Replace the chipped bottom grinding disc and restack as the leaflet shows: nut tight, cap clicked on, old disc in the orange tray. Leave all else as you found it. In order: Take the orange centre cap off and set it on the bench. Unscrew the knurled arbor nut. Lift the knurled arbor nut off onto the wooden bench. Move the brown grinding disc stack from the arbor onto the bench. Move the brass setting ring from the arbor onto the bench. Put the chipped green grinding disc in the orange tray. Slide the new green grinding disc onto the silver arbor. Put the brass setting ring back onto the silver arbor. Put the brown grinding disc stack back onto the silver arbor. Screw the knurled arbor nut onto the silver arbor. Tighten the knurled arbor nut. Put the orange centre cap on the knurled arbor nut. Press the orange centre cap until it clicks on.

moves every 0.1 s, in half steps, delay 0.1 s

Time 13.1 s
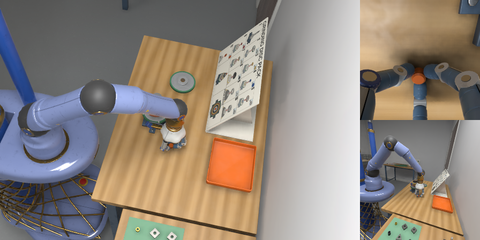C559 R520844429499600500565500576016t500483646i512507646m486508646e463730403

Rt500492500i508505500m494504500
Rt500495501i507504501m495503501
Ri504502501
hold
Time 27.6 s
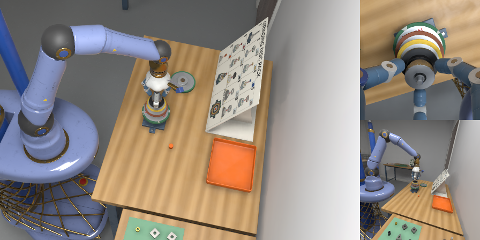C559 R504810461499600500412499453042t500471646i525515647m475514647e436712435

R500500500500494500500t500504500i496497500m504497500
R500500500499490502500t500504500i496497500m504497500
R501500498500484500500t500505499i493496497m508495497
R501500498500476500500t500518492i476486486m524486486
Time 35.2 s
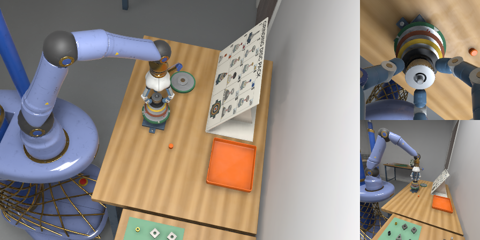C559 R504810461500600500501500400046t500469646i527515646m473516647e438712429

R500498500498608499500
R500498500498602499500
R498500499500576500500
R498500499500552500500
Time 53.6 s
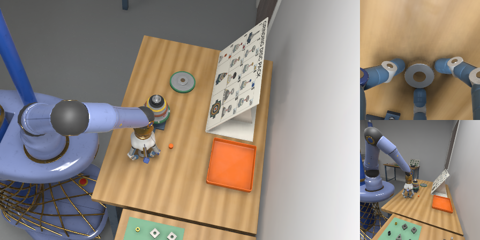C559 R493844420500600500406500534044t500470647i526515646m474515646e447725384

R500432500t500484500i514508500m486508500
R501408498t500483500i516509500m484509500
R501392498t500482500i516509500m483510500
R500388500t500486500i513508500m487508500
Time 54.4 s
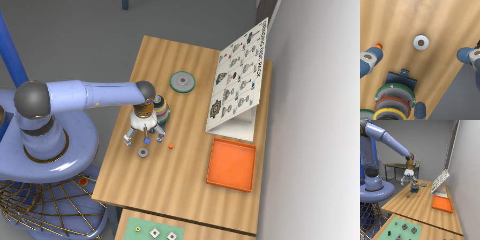C559 R494809422501600500406501534103t500440647i551530647m449530647e426713389

R506472519502522501500
R505484516500532500500
R504488518499536502500
R506488519500538500500
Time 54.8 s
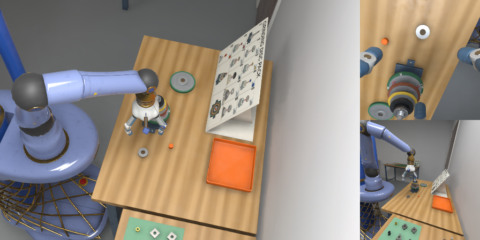C559 R495801427500600500414500551103t500440647i552530647m449530647e425711396

R506490519500538500500
R506492519500538500500
R506492522500538500500
R506492522500538500500
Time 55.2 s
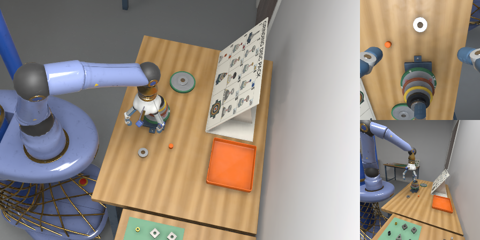C559 R496799431500600500432500573103t500440647i552530647m449530647e426709401

R505494524500538500500
R507496525500538500500
R507498528500538500500
R507500528500538500500
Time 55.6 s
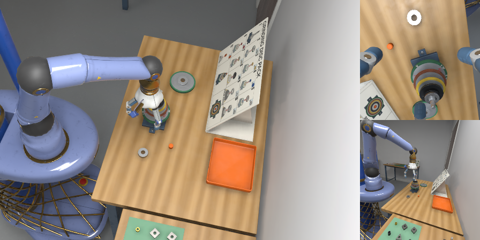C559 R497798436499600500456500590103t500440647i552530647m449530647e428709405

R507500528500538500500
R507500528501538498500
R507500528501538498500
R507500528500536500500
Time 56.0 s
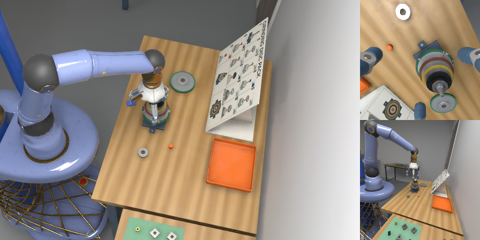C559 R499798443500600500483500599103t500440647i552530647m449530647e431710407

R508500526500536500500
R508500523500538500500
R505502521500538500500
R505504521500538500500
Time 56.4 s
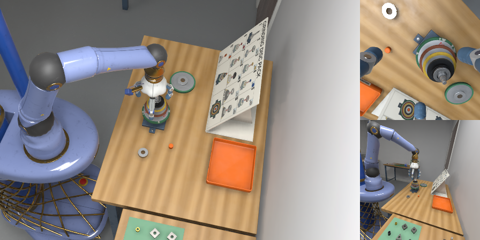C559 R500798447499600500507500600103t500440647i552530647m449530647e433710409

R505504521501538498500
R506504519501538498500
R505506516500538500500
R504508515500536500500
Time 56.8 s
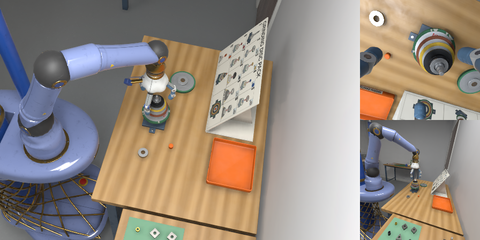C559 R501799452500600500536500593103t500440647i552530647m449530647e436711411

R504508515500536500500
R502506514500538500500
R505514516500530500500
R507526525
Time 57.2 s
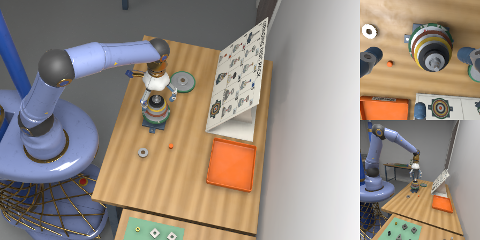C559 R502801455499600500560500580103t500440647i552530647m449530647e438712413

R507548528
R505574524
R503584517e548528498
R501574508
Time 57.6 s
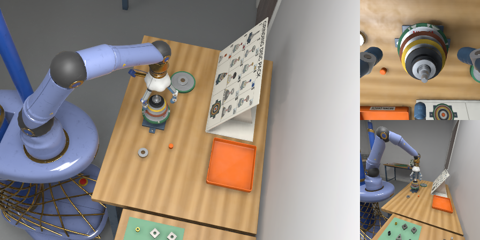C559 R503811460499600500565501576103t500440647i552530647m448530647e446715414

R499558502
R498544499
R500528500
R500514500
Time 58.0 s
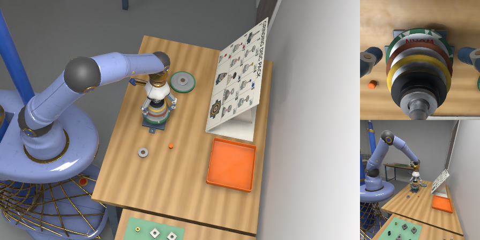C559 R504825461499600500565501576103t500440647i552530647m448530647e453720414

hold
hold
hold
R501498498
R501496498
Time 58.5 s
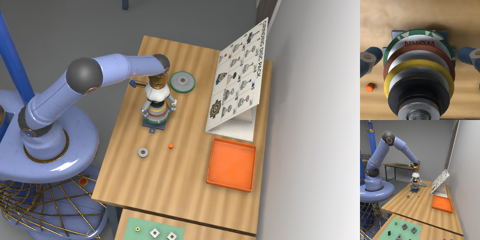C559 R504827461500600500565500576103t500440647i552530647m448530647e454720414

hold
hold
hold
Rt500508500i495497500m505497500
Rt500514500i490494500m510494500
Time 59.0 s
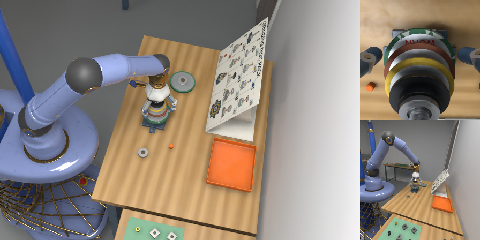C559 R504826461500600500565500576102t500442647i551530647m449530647e454720414

Ri490494500m510494500
Ri496497500m504497500
Rt500496500i497498500m503498500
Rt500503500i488493499m512493499
Rt500511499i480489497m520488497
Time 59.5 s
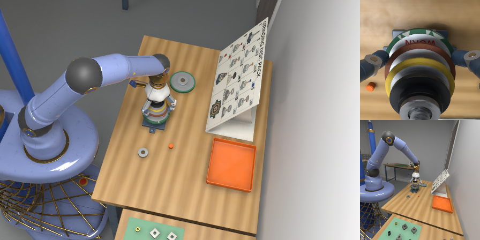C559 R504826461500600500565500576088t500448647i545525647m455526647e454720414

Rt500515498i478488496m522487496
R500494497
R500482497i480489496
R498478499i480488496
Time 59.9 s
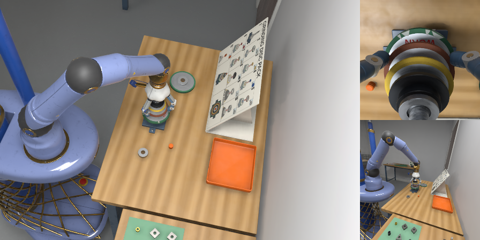C559 R504826461499600500565500576083t500450647i542524647m458524647e454720414

hold
Rt500509498i482489495m519489495
Rt500506500i492495499m506496500
Rt500498501i503501502m496502502
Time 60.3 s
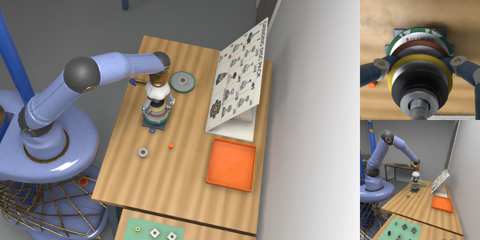C559 R504824461499600500565500576050t500462645i526515644m474515644e452719414

Rt500497501i504502502m496502502
Rt500499499i501500499m499501499
Rt500500499i500500499m500500499
Rt500499500i500500499m500500499
Rt500497500i502501500m498501500
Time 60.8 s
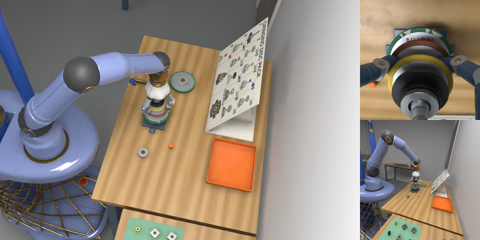C559 R504823461499600500565500576055t500460645i529516645m471516645e452719414

Rt500497500i502501500m498501500
Rt500491501i511507501m489507501
Rt500486501i519511501m481511501
Rt500482501i526515500m474515500
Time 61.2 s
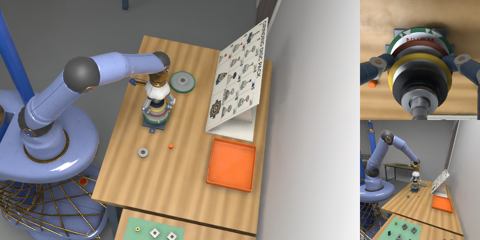C559 R504823461500600500565500576069t500454646i535520646m465520646e452719414

Rt500488500i516510500m478513499
Rt500495500i506503500m492504500
Ri498499500m502499500
R500502500m505497501
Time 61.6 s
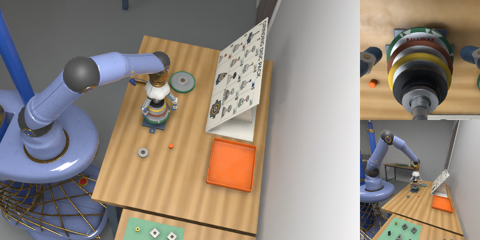C559 R504823461500600500565500576110t500440646i554531646m443533646e452719414

R500508500
R500514500
R500514500
R500510500m501500500
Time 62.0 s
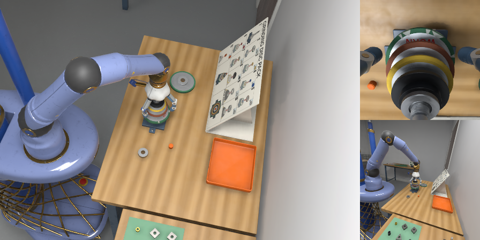C559 R504825461500600500565500576105t500440647i552530646m447530647e453720414

hold
R498502499
hold
hold
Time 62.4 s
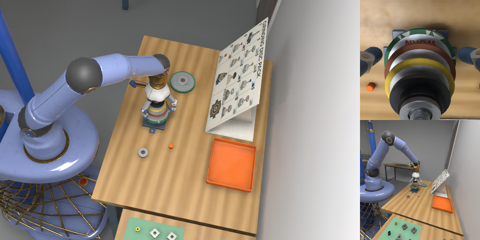C559 R504826461500600500565500576104t500440647i552530646m448530647e454720414

Rt500505500i495497500m505497500
Rt500511500i490494500m510494500
Rt500511500i489494500m511494500
Rt500508500i491495500m509495500
Rt500504500i495497500m500499500
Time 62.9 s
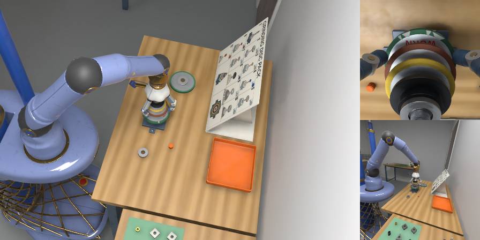C559 R504826461500600500565500576086t500449647i544526646m456526647e454720414

Rt500496500i495497500m505497500
Rt500502499i487492498m514492498
Rt500510499i479488496m522488496
R500494500t500513499i477487495m523487495
R498482499i478488495
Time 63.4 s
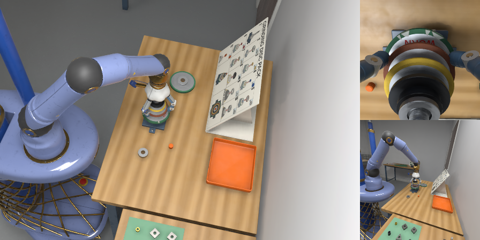C559 R504826461500600500565500576082t500450646i542523646m458524647e454720414

R498478499
R498484499i478489495
hold
hold
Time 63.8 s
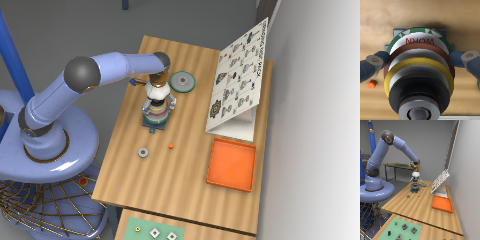C559 R504824461499600500565500576081t500450647i542523646m458524647e452719414

R498474499
R498450499
R498430499
R500422497
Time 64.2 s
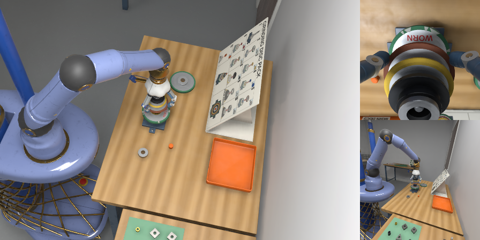C559 R504817461500600500565500576081t500450647i542523646m458524647e450718414

R498418496
R495422489
R490438463m523490495
R483464431
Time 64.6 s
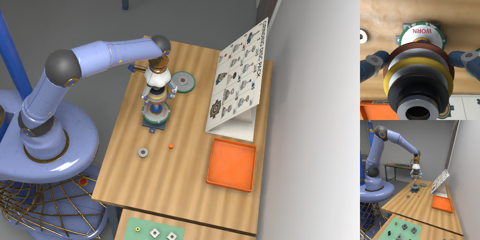C559 R503801459500600500565500576081t500450647i542523646m458523647e441713414

R481496414500502500500
R483522411e463488486
R487542419
R492552430
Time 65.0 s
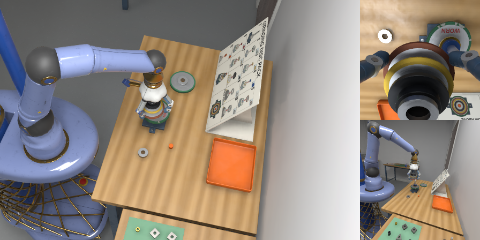C559 R500802441500600501565499576081t500450647i542523646m458523647e430709412

R494542451
R498528466
R497512483
R499502494
